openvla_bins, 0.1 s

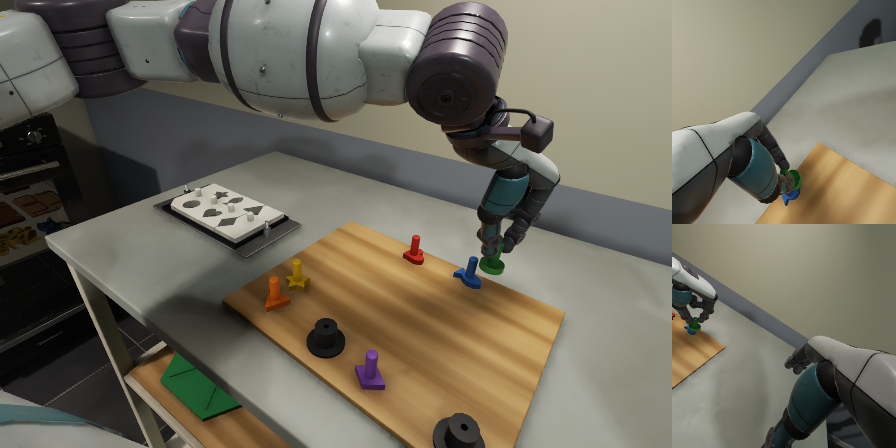R 385 71 156, -3 86 52, 60 -40 69, 119, tips 21 -14 152, 30 130 154, 6 130 155. L 222 24 482, -2 86 52, -88 23 -41, 0, tips 21 -43 153, 24 -71 155, 9 -55 79. Camera 362, 3 -86 -51

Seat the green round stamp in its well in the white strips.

128 128 128 128 128 128 255 128 128 128 128 128 128 128 128 128 111 123 134 128 128 128 0 128 128 128 128 128 128 128 128 128
